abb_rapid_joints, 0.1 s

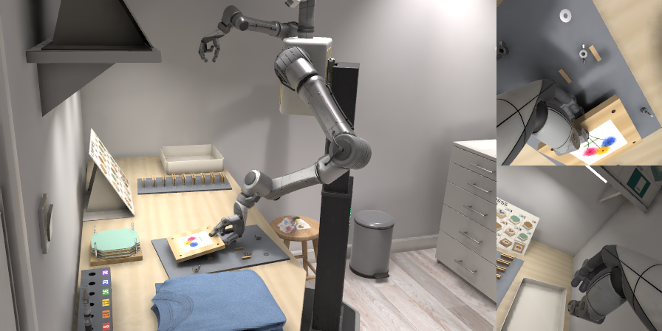R joints 52 95 -31 130 83 -71 46, 550 -366 552, 0 -1 -100, 99 17 0, 22, tips 15 32 134, 26 70 136, 7 70 135, -11 43 71. L joints -42 41 -19 116 -19 -48 -99, 259 516 57, 77 55 -32, 26 18 95, 6, tips 17 -41 132, 25 -63 133, 10 -63 134, -11 -45 62. Torso joints 905. Base. Camera -171 1937 772, 21 -93 -30, -97 -23 2
T_ROB_R: MoveAbsJ [51.7,94.9,-30.6,130.5,83.3,-71.4,45.9], vmax, fine, tool0;
T_ROB_R: g_MoveTo 21.8;
T_ROB_R: Set_thumb [15.5,31.9,134.0];
T_ROB_R: Set_index [26.0,69.6,135.6];
T_ROB_R: Set_middle [7.1,70.1,135.2];
T_ROB_R: Set_ring [-11.1,43.4,71.4];
T_ROB_L: MoveAbsJ [-42.1,41.0,-19.1,115.9,-18.6,-48.3,-99.4], vmax, fine, tool0;
T_ROB_L: g_MoveTo 6.0;
T_ROB_L: Set_thumb [17.1,-40.6,132.3];
T_ROB_L: Set_index [24.7,-62.9,133.5];
T_ROB_L: Set_middle [9.8,-62.7,133.7];
T_ROB_L: Set_ring [-11.1,-44.9,61.8];
Set_torso [905.0];
Set_base [0.0,0.0,0.0];

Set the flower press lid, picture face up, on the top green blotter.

T_ROB_R: MoveAbsJ [51.6,94.9,-30.7,130.5,83.2,-71.4,46.0], vmax, fine, tool0;
T_ROB_R: g_MoveTo 21.7;
T_ROB_R: Set_thumb [15.2,31.2,134.6];
T_ROB_R: Set_index [26.0,69.7,135.6];
T_ROB_R: Set_middle [7.3,70.3,135.4];
T_ROB_R: Set_ring [-11.1,43.4,71.5];
T_ROB_L: MoveAbsJ [-44.4,37.4,-17.0,115.4,-27.4,-44.7,-97.5], vmax, fine, tool0;
T_ROB_L: g_MoveTo 0.0;
T_ROB_L: Set_thumb [20.1,-74.1,114.8];
T_ROB_L: Set_index [22.9,-50.1,127.9];
T_ROB_L: Set_middle [5.5,-45.5,124.3];
T_ROB_L: Set_ring [-11.0,-45.4,60.8];
Set_base [0.0,-0.1,0.0];
